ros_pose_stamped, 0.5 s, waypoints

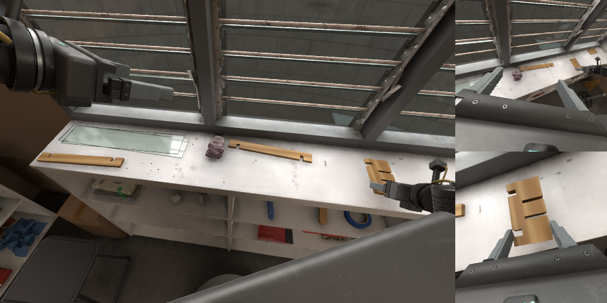R 268 -597 65, 55 -28 -79, -46 -89 0, 74. L 441 40 443, 47 -68 -56, -81 -58 2, 110. Base. Camera 122 -20 615, 61 -17 -78, -27 -96 0
right_pose: {position: {x: 0.2679, y: -0.5971, z: 0.0646}, orientation: {x: 0.919, y: -0.222, z: 0.317, w: 0.078}}
right_gripper: {position: 0.0744}
left_pose: {position: {x: 0.4410, y: 0.0399, z: 0.4427}, orientation: {x: 0.788, y: -0.400, z: 0.411, w: 0.223}}
left_gripper: {position: 0.1100}
base: {forward: 0.0000, left: 0.0000, turn_left: 0.000}

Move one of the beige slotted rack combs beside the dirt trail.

right_pose: {position: {x: 0.3265, y: -0.5011, z: 0.0669}, orientation: {x: 0.944, y: 0.033, z: 0.327, w: -0.013}}
right_gripper: {position: 0.0645}
left_pose: {position: {x: 0.4421, y: 0.0389, z: 0.4431}, orientation: {x: 0.789, y: -0.400, z: 0.411, w: 0.222}}
